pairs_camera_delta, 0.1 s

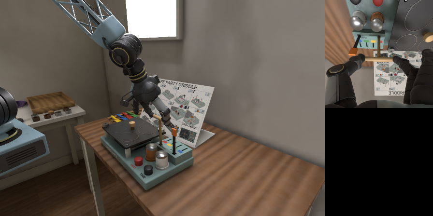R -17 34 731, 34 76 56, -62 -27 74, 77, tips 0 -51 176, 30 116 164, 0 49 178, -30 116 164. Base. Camera 484, -3 -94 -34

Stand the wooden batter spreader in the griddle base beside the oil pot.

position x=+0 y=+4 z=+1 grip=-15 thumb thumb_x=+0 thumb_y=+2 thumb_z=+0 index index_x=+0 index_y=+0 index_z=+0 middle middle_x=+0 middle_y=-3 middle_z=+0 ring ring_x=+0 ring_y=-1 ring_z=+0 | base forward=+0 left=+0 turn_left=+0.0
